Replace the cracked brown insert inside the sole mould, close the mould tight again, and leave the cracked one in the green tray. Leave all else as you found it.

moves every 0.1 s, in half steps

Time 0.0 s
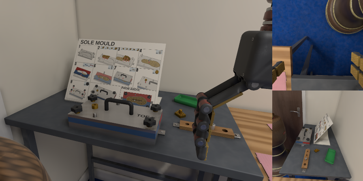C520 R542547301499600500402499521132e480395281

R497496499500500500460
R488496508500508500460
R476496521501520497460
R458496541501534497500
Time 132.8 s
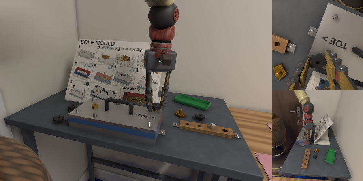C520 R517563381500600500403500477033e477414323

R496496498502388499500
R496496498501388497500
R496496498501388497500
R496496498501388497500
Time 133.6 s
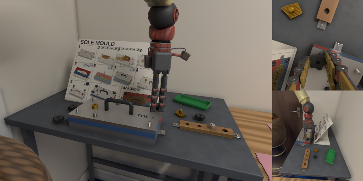C520 R517563381500600500512500401033e477414323

R496496498502492499500
hold
hold
hold
hold
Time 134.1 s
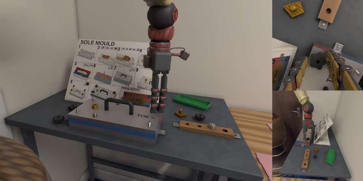C520 R517562381500600500513500401044e476414323

hold
hold
R499496498500548500500
R499496498500594500500
R499498498500610500500
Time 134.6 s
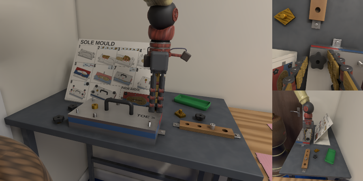C520 R517562381500600500479500402044e477414323

R499498498500612500500
R498496497501612502500
R498496497501612502500
R498496497500612500500
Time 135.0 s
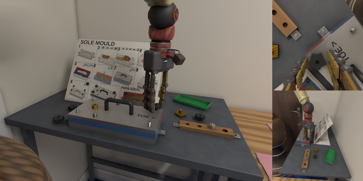C520 R517562381500600500419500441044e477414323

R499498498500612500500
R497496499500612500500
R499496498500612500500
R499496498500612500500
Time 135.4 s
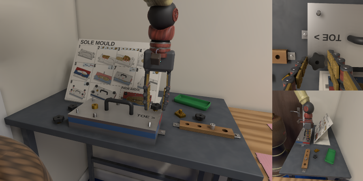C520 R517562381500600499405500531044e477414323

R499498498500612500500
R498498497501612502500
R496496498501612502500
R499496498500612500500
